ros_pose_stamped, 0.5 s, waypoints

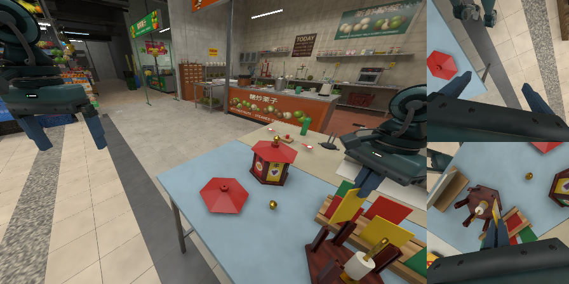R 343 -368 262, -1 0 -100, 99 13 -1, 3. L 409 292 373, -1 0 -100, 0 100 0, 110. Base. Camera 120 -5 528, 87 -4 -48, -5 -100 0
right_pose: {position: {x: 0.3431, y: -0.3678, z: 0.2624}, orientation: {x: -0.660, y: -0.751, z: 0.001, w: 0.003}}
right_gripper: {position: 0.0029}
left_pose: {position: {x: 0.4091, y: 0.2920, z: 0.3733}, orientation: {x: 0.000, y: -1.000, z: 0.000, w: 0.004}}
left_gripper: {position: 0.1100}
base: {forward: 0.0000, left: 0.0000, turn_left: 0.000}

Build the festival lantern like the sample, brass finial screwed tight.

right_pose: {position: {x: 0.3388, y: -0.3728, z: 0.2033}, orientation: {x: -0.657, y: -0.754, z: -0.005, w: 0.002}}
right_gripper: {position: 0.0000}
